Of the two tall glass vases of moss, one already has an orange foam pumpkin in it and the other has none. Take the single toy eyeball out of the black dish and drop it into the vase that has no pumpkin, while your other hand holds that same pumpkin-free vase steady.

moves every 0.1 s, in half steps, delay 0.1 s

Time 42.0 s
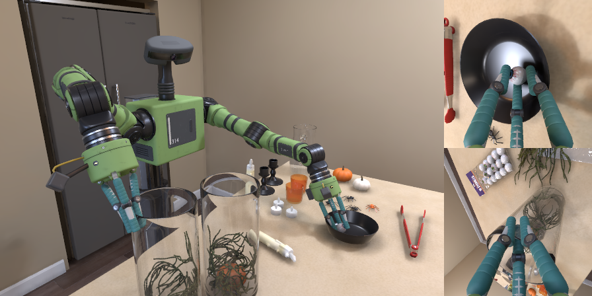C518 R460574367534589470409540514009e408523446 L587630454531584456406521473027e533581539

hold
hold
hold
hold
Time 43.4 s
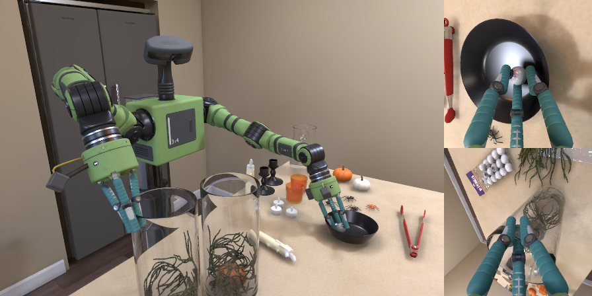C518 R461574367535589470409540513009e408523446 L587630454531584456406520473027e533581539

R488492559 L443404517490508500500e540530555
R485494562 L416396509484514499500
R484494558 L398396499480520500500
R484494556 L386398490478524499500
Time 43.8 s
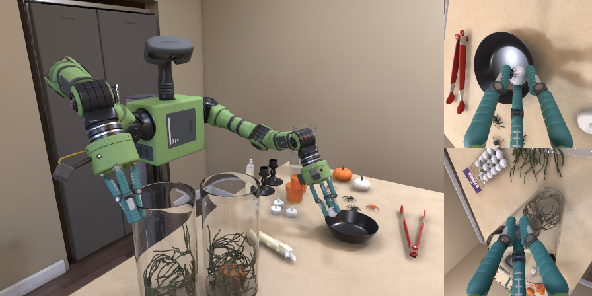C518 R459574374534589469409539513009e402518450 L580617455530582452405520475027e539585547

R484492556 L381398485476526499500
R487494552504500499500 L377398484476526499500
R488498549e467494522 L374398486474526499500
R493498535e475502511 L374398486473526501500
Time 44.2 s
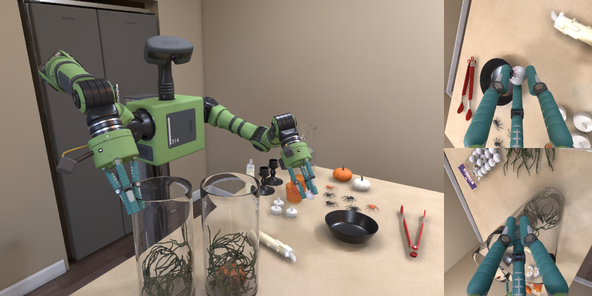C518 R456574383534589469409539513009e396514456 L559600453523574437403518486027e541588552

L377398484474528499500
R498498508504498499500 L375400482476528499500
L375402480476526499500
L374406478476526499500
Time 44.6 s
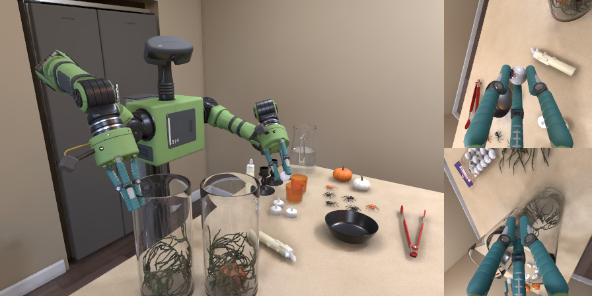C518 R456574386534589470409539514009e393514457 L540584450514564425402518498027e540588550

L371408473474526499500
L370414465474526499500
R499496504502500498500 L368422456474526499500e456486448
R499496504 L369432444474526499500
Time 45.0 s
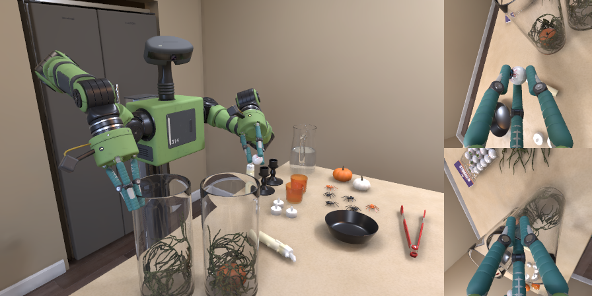C518 R456574386534589470409539514009e393514457 L520570445503553415402520509027e537585544

L368440436474526499500
L370450428474526499500e448478448
L371460422474526499500e458458455
L373470414474526499500e465446462
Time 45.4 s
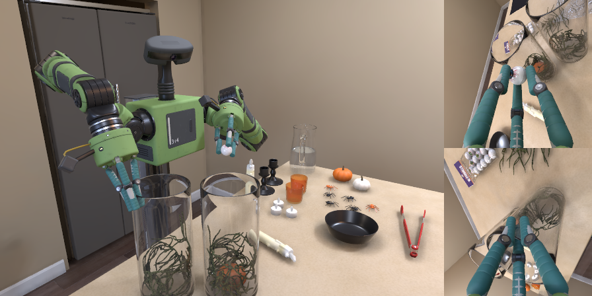C518 R456574386534589470409539514009e393514457 L499561434491541409405522520027e529582535

L378480409474526499500e463436462
L385490404475526501500e453440462
L393496404476524499500e443442461
L413500416480520500500e438454463
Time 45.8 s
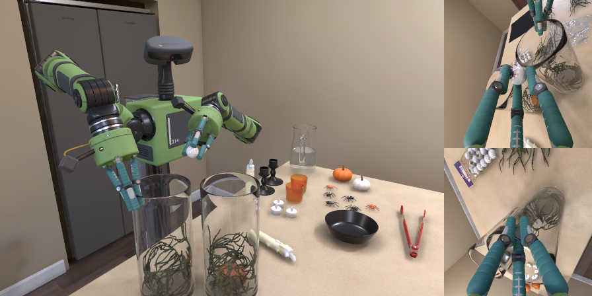C518 R456574386534589470409539514009e393514457 L482558421480531407408526528027e522573529

L434502435482516498500e445468470
L463500462e465478482
L483500482
hold
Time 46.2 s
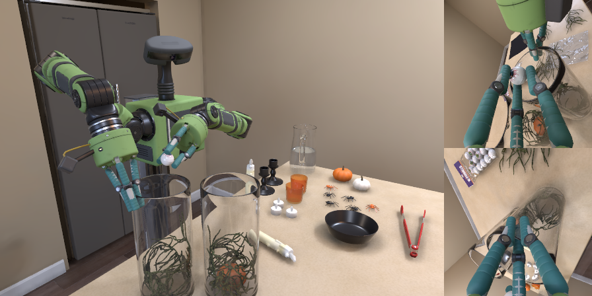C518 R456574386534589471409539514009e393514457 L469558408470521407411530535027e513567523

hold
hold
hold
hold
hold
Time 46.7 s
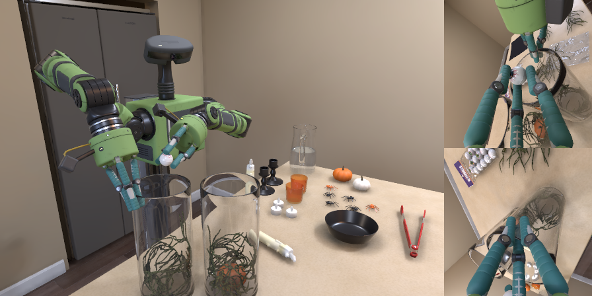C518 R456574386534589470409539514009e393514457 L469558408470521407411530535027e513566523

L503498505
hold
hold
hold
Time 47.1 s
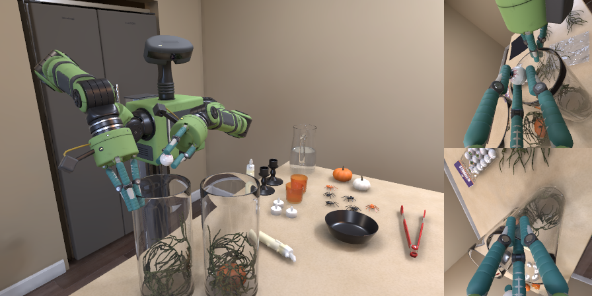C518 R456574386534589470409539514009e393514457 L470558408470521407411530535027e513566523

hold
L499498504500500500525
hold
hold
hold
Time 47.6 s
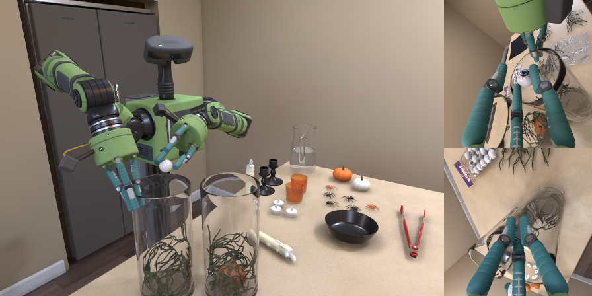C518 R456574386534589470409539514009e393514457 L470558408470521407411530535038e513566523

hold
hold
hold
hold
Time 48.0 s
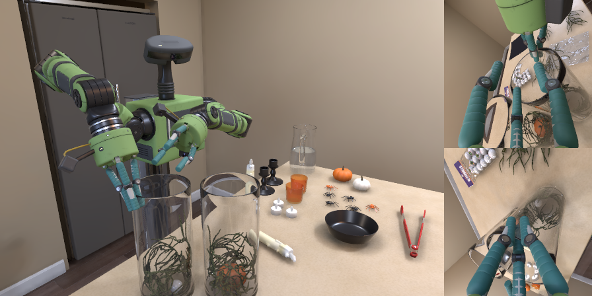C518 R456574386534589470409539514009e393514457 L470558408470521407411530535052e513566523

L503494513504500499500
L511486535511500498500
L521472564520500494500
L531462594529500490500
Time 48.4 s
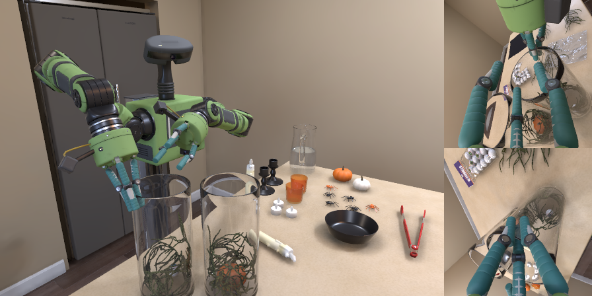C518 R456574386534589471409539514009e393514457 L470557411471524408411529536052e514565524

L539456616537502487500
L542456631542502486500
L543458636544502485500
L541460635544500485500
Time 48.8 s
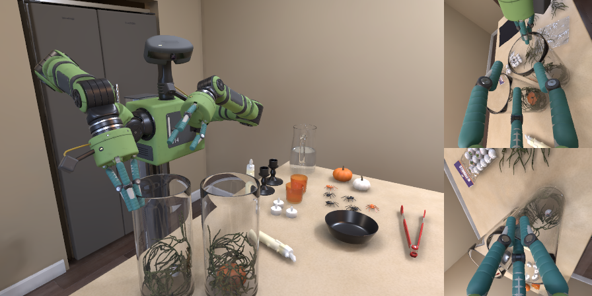C518 R456574386534589470409539514009e393514457 L476550428472543414413527541052e524557530

L538464622540500486500
L530472602533500489500
R503494496 L522480572522502492500
R506490483 L512488541513502497500
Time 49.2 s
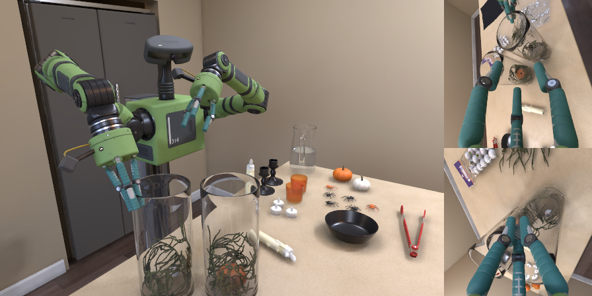C518 R456574386534589470409539514009e393514457 L482545446476561424415524546052e531547538

R509488467
R512488453
R513490450 L500500502
R512490451
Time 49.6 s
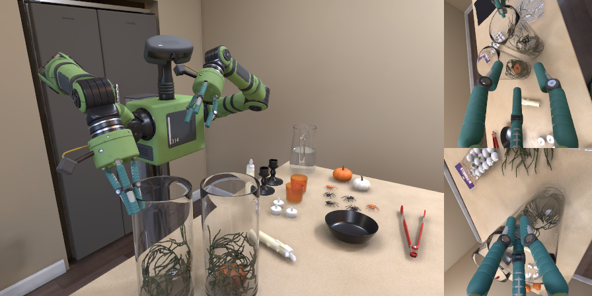C518 R457574381533590471409538514009e396515454 L483544449476564427415523548052e532544539

R512490453
R512490453
R511492455
R509498459
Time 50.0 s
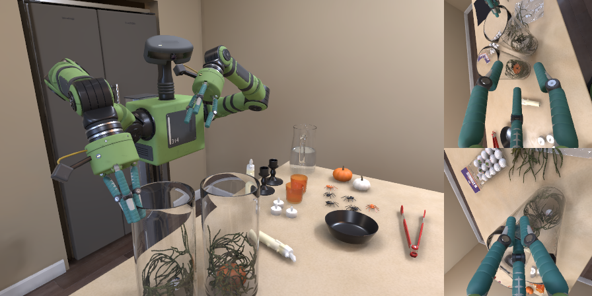C518 R459573373533590471409538514009e402519449 L483544449476564427415523548052e532544539

R509504467498500498535
hold
hold
hold
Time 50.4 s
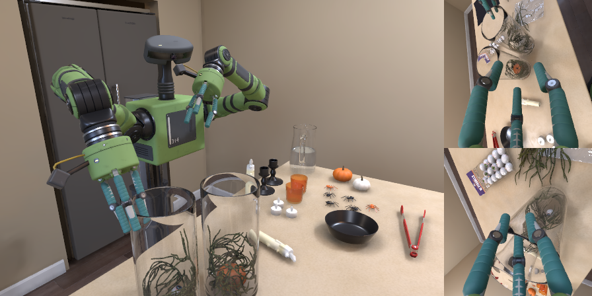C518 R461573367534589470409539513039e407522446 L483544450476564427415523548052e532544539

hold
hold
hold
hold
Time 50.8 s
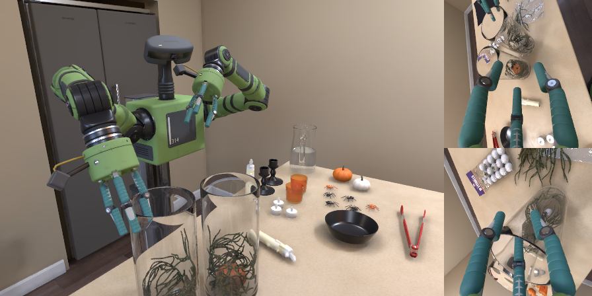C518 R461574367534589470409539513044e407523445 L483544450476564427415523548052e532544539

R495490505
R487470512
R477442520
R467412530
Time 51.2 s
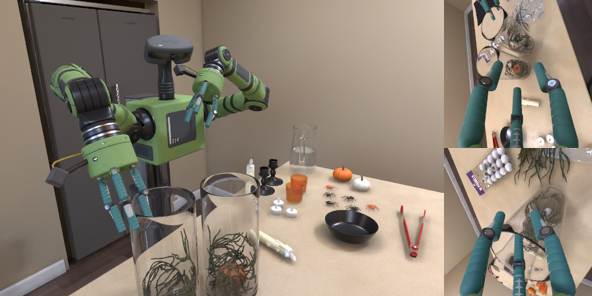C518 R460572368534589470409539513044e407522446 L483544450476564427415523548052e532544539

R460394536
R457384540
R460394536
R467414530
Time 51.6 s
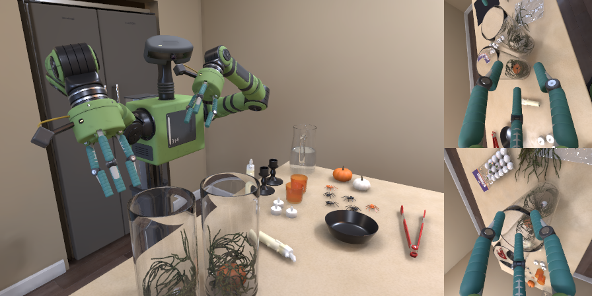C518 R454556373534589470409540513044e403517451 L483544450476564427415523548052e532544539

R477442520
hold
hold
hold
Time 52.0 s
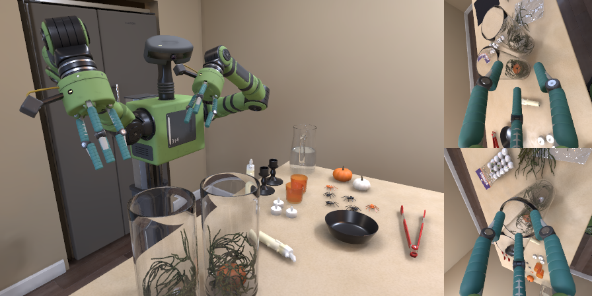C518 R450546377534589470409539513044e401513454 L483544450476564427415523548052e532544539

hold
R500500500
hold
hold
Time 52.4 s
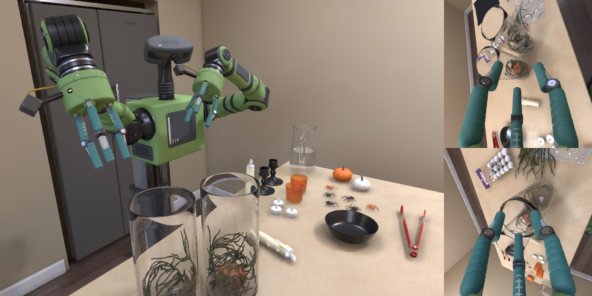C518 R450546377534589470409539513044e401513454 L483544450476564427415523548052e532544539

hold
L500500498
hold
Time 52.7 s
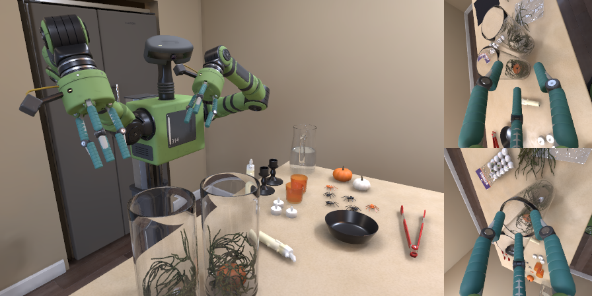C518 R450546377534589470409539513044e401513454 L483544450476564427415523548052e532544539

hold
hold
hold
hold
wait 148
done
